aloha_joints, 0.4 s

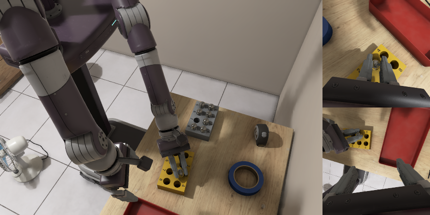R joints 34 31 32 84 27 34 100, 446 -379 1037, 17 19 -97, 41 -90 -11, 94. L joints -41 80 31 32 145 8 30, 523 -243 859, 45 -50 -74, -74 -67 0, 21. Torso joints 863. Camera 673 -585 1697, -30 53 -79, 91 41 -7
[-0.724, 1.404, 0.540, 0.565, 2.526, 0.133, 0.524, 0.22, 0.589, 0.544, 0.559, 1.465, 0.475, 0.588, 1.737, 1.00, 0.863]

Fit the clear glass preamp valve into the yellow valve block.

[-0.724, 1.403, 0.541, 0.566, 2.526, 0.133, 0.524, 0.39, 0.589, 0.543, 0.559, 1.465, 0.475, 0.587, 1.737, 1.00, 0.863]
